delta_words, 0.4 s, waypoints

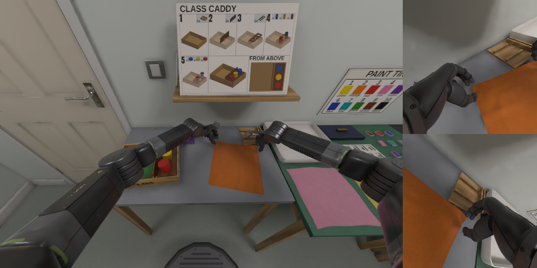R 315 578 494, 10 99 -5, 14 4 99, 27, tips 15 26 124, 23 68 125, 7 68 125, -10 40 66, -22 39 59. L 76 572 543, 42 91 -6, -20 3 -98, 26, tips 15 -26 124, 24 -67 125, 7 -67 125, -10 -40 65, -21 -39 59. Base. Head 0 42. Camera 612, 0 70 72, 100 0 0

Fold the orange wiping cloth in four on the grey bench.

R right 17 up 36 near 38 tipaway 1 tipleft 4 open 1t500499500i500500500m500501500r500500499l500500500 L left 24 up 35 near 31 tipaway 1 cw 1 tipleft 8 open 1t500500500i500500500r500500500l501500500 B500500500
